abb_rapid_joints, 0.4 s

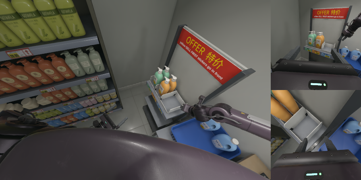R joints 69 75 -107 120 -32 -43 -54, 435 -308 392, 49 -9 -87, -21 -98 -1, 60. L joints 16 63 -110 108 72 20 -138, 307 151 434, 81 -59 0, -59 -81 0, 110. Torso joints 922. Base. Camera 123 13 1020, 54 10 -84, 19 -98 0
T_ROB_R: MoveAbsJ [68.8,75.3,-107.3,119.5,-32.2,-42.8,-53.7], vmax, fine, tool0;
T_ROB_R: g_MoveTo 59.6;
T_ROB_L: MoveAbsJ [15.6,62.6,-109.7,108.1,71.7,20.3,-138.2], vmax, fine, tool0;
T_ROB_L: g_MoveTo 110.0;
Set_torso [921.7];
Set_base [0.0,0.0,0.0];

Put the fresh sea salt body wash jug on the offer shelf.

T_ROB_R: MoveAbsJ [61.2,86.8,-111.6,115.6,-14.4,-37.3,-63.8], vmax, fine, tool0;
T_ROB_L: MoveAbsJ [15.7,62.6,-109.7,108.1,71.6,20.3,-138.1], vmax, fine, tool0;
Set_base [0.2,0.1,0.0];
